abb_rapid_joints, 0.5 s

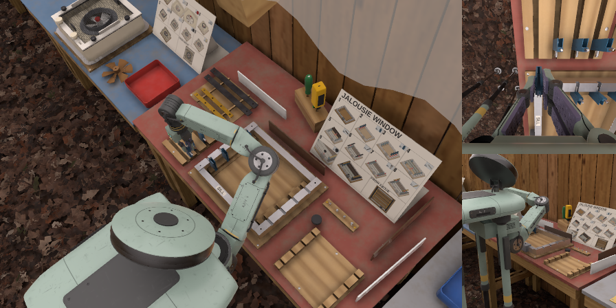R joints -11 114 -76 97 -64 99 24, 426 435 140, 1 1 -100, 100 0 1, 11. Torso joints 586. Base. Camera 118 -482 1520, 25 47 -85, 77 -63 -12
MoveAbsJ [-11.2,114.2,-76.0,97.2,-64.4,99.2,23.7], vmax, fine, tool0;
g_MoveTo 11.1;
Set_torso [586.0];
Set_base [0.0,0.0,0.0];

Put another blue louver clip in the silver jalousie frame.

MoveAbsJ [9.7,111.7,-66.3,116.2,-59.8,99.9,23.8], vmax, fine, tool0;
g_MoveTo 0.3;
